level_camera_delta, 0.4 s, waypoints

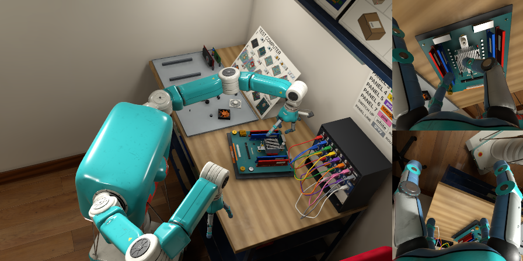R 100 1085 625, 0 100 0, 0 0 100, 126, tips 0 -73 123, 72 0 123, 0 72 123, -72 0 123. L 446 1171 1109, -2 100 -1, 57 0 -82, 24, tips 0 19 123, 95 0 110, 0 -18 123, -96 0 109. Base. Camera 1326, 4 73 68, 100 -5 0

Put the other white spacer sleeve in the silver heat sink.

R500500500r500500500 L395528616501509499499t500500500i502500498m500500500r501500500 B500500500
